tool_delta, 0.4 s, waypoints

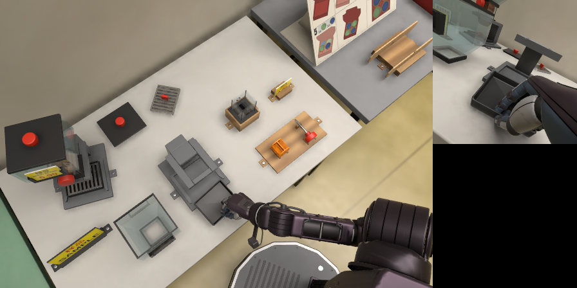R 25 1013 181, -37 93 -9, -66 -19 72, 0, tips 13 33 104, 20 44 106, 5 44 104, -8 34 52, -17 33 47. Base. Camera 1791, 0 93 37, 100 1 0

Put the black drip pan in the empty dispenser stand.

R506503482482500504500t501512495i498492497m500496498r500500497l500501497 B500500500
